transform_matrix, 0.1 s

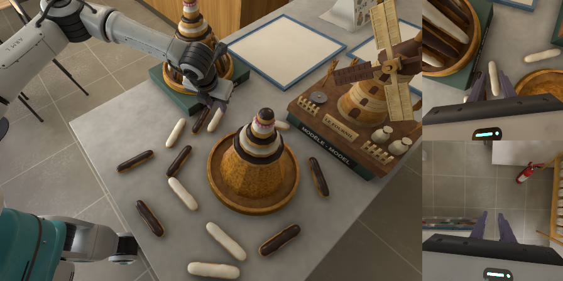R 503 -364 314, 13 -22 -97, -87 -50 0, 32. L 534 469 66, 17 31 -94, 88 -48 0, 37. Base. Camera 514 -5 608, -1 54 -84, 100 -5 -5
right matrix: 0.482 -0.867 0.129 0.503 -0.838 -0.499 -0.222 -0.364 0.257 -0.001 -0.966 0.314; gripper: 0.032
left matrix: 0.447 0.878 0.168 0.534 0.824 -0.478 0.306 0.469 0.349 0.001 -0.937 0.066; gripper: 0.037
base: 0.000 0.000 0.000

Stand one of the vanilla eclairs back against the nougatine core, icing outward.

left matrix: 0.431 0.878 0.207 0.534 0.789 -0.478 0.385 0.469 0.437 -0.003 -0.899 0.061
